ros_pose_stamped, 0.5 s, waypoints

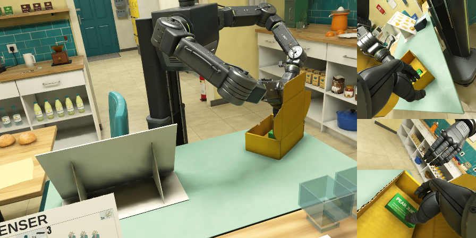R 399 94 86, 0 0 -100, 26 97 0, 50, tips 13 8 105, 18 71 106, 3 71 105, -11 71 102, -23 73 92. L 386 230 147, 0 1 -100, 33 94 1, 28, tips 13 -19 104, 17 -59 105, 4 -60 105, -10 -60 102, -23 -62 91. Base. Camera 606 -1107 636, -47 79 -39, 88 46 -11
right_pose: {position: {x: 0.3987, y: 0.0939, z: 0.0859}, orientation: {x: 0.129, y: 0.992, z: 0.000, w: 0.002}}
right_gripper: {position: 0.0504}
right_thumb: {thumb_x: 0.0127, thumb_y: 0.0076, thumb_z: 0.1045}
right_index: {index_x: 0.0177, index_y: 0.0708, index_z: 0.1055}
right_middle: {middle_x: 0.0033, middle_y: 0.0706, middle_z: 0.1055}
right_ring: {ring_x: -0.0110, ring_y: 0.0715, ring_z: 0.1024}
right_little: {little_x: -0.0229, little_y: 0.0726, little_z: 0.0916}
left_pose: {position: {x: 0.3855, y: 0.2299, z: 0.1465}, orientation: {x: -0.168, y: -0.986, z: -0.007, w: 0.000}}
left_gripper: {position: 0.0281}
left_thumb: {thumb_x: 0.0125, thumb_y: -0.0187, thumb_z: 0.1043}
left_index: {index_x: 0.0174, index_y: -0.0593, index_z: 0.1051}
left_middle: {middle_x: 0.0037, middle_y: -0.0595, middle_z: 0.1051}
left_ring: {ring_x: -0.0102, ring_y: -0.0599, ring_z: 0.1019}
left_little: {little_x: -0.0232, little_y: -0.0617, little_z: 0.0915}
base: {forward: 0.0000, left: 0.0000, turn_left: 0.000}

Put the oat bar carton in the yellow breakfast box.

right_pose: {position: {x: 0.3317, y: -0.0133, z: 0.1376}, orientation: {x: 0.142, y: 0.990, z: -0.001, w: 0.000}}
right_gripper: {position: 0.0549}
right_thumb: {thumb_x: 0.0127, thumb_y: 0.0056, thumb_z: 0.1045}
right_index: {index_x: 0.0177, index_y: 0.0728, index_z: 0.1055}
right_middle: {middle_x: 0.0033, middle_y: 0.0736, middle_z: 0.1055}
right_ring: {ring_x: -0.0110, ring_y: 0.0735, ring_z: 0.1024}
right_little: {little_x: -0.0229, little_y: 0.0746, little_z: 0.0916}
left_pose: {position: {x: 0.3854, y: 0.2295, z: 0.1467}, orientation: {x: -0.168, y: -0.986, z: -0.007, w: 0.000}}
left_gripper: {position: 0.0283}
left_thumb: {thumb_x: 0.0125, thumb_y: -0.0188, thumb_z: 0.1043}
left_index: {index_x: 0.0173, index_y: -0.0588, index_z: 0.1051}
left_middle: {middle_x: 0.0037, middle_y: -0.0596, middle_z: 0.1051}
left_little: {little_x: -0.0235, little_y: -0.0615, little_z: 0.0917}
